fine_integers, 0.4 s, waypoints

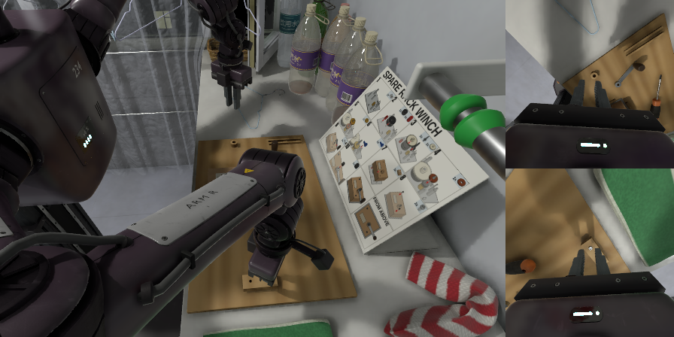R 469 -221 69, 0 0 -100, -51 -86 0, 20. L 415 271 156, 0 0 -100, 76 -65 0, 19. Base. Camera 411 -460 626, 6 69 -72, 100 -9 0
46901,-22073,6868,-30291,8297,-28,1954,41497,27056,15556,28487,13212,-3,1869,0,0,0

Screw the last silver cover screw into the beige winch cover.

46820,-22192,4192,-30275,8324,-56,1954,41492,27063,15557,28485,13211,-5,1869,-3,-1,-2
